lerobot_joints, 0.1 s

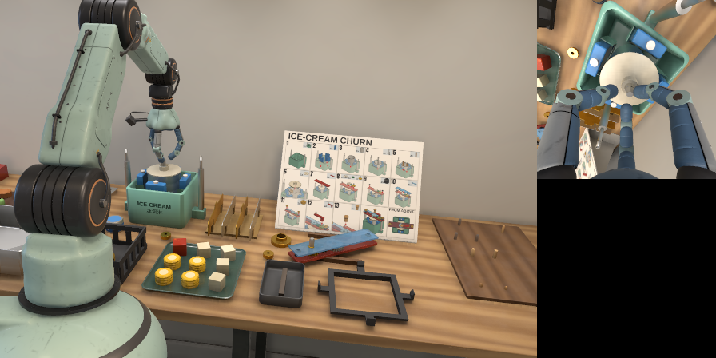R joints 7 31 82 1 59 4, 551 -66 192, 0 0 -100, 98 -20 0, 24, tips 0 -22 144, 17 10 143, -16 9 143. Torso joints 261. Base. Camera -745 -293 679, 92 -6 -39, -4 -100 5
{"j1.pos": 6.9, "j2.pos": 31.0, "j3.pos": 81.6, "j4.pos": 1.4, "j5.pos": 58.7, "j6.pos": 3.9, "grip.pos": 17, "thumb_x.pos": 0.0, "thumb_y.pos": -21.5, "thumb_z.pos": 143.9, "index_x.pos": 16.8, "index_y.pos": 9.6, "index_z.pos": 143.3, "middle_x.pos": -16.3, "middle_y.pos": 9.4, "middle_z.pos": 143.2, "t1.pos": 261.0, "forward.pos": 0.0, "left.pos": 0.0, "turn_left.pos": 0.0}

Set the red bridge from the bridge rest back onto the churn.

{"j1.pos": 9.3, "j2.pos": 28.0, "j3.pos": 81.3, "j4.pos": 1.8, "j5.pos": 62.0, "j6.pos": 7.9, "grip.pos": 52, "thumb_x.pos": 0.0, "thumb_y.pos": -49.5, "thumb_z.pos": 145.9, "index_x.pos": 42.8, "index_y.pos": 24.6, "index_z.pos": 146.3, "middle_x.pos": -43.3, "middle_y.pos": 24.4, "middle_z.pos": 146.2, "t1.pos": 261.0, "forward.pos": 0.1, "left.pos": -0.1, "turn_left.pos": 0.0}
